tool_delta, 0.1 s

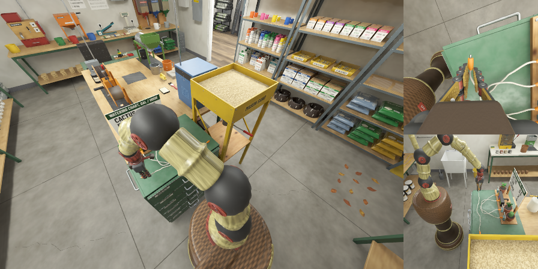R -342 815 369, 1 100 0, -41 1 91, 11. Base. Camera 906, 0 76 65, 100 -1 0

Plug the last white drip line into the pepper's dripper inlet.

R508515499500501519489 B500500500
